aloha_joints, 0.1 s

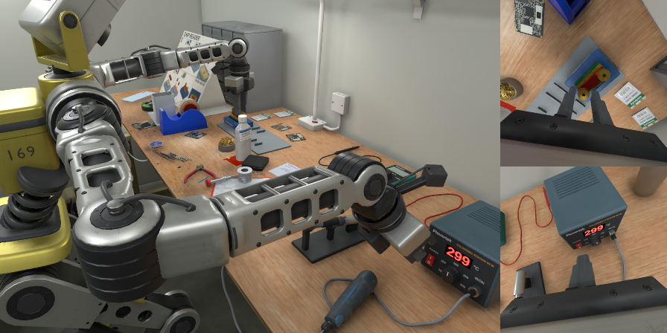R joints 104 97 -103 96 -99 52 12, 455 -562 69, 63 -11 -77, -17 -99 0, 0. L joints 87 33 -76 69 83 -100 154, 555 225 66, 0 0 -100, 87 50 0, 29. Torso joints 230. Base. Camera 9 -834 460, 43 78 -46, 87 -49 -2
[1.521, 0.582, -1.333, 1.200, 1.454, -1.751, 2.692, 0.26, 1.813, 1.687, -1.799, 1.684, -1.732, 0.903, 0.215, 0.00, 0.230, 0.000, 0.000, 0.000]

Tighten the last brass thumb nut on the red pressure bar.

[1.521, 0.583, -1.333, 1.200, 1.454, -1.750, 2.690, 0.26, 1.813, 1.687, -1.799, 1.684, -1.732, 0.903, 0.215, 0.00, 0.230, 0.000, 0.000, 0.000]
